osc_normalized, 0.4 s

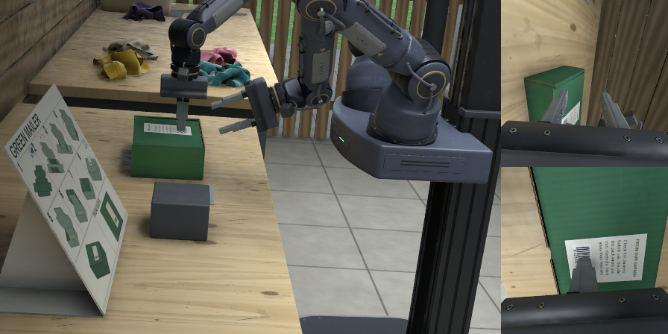R 561 -20 89, 0 0 -100, 100 0 0, 0. L 481 132 155, 93 -1 -37, 37 0 93, 50. Base. Camera 645 1949 637, -13 -94 -31, -99 10 9

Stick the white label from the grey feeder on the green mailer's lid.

[0.001, 0.001, -0.004, 0.000, 0.000, 0.000, 1.00, 0.008, -0.003, 0.000, 0.000, 0.000, 0.000, 0.09, 0.000, 0.000, 0.000]
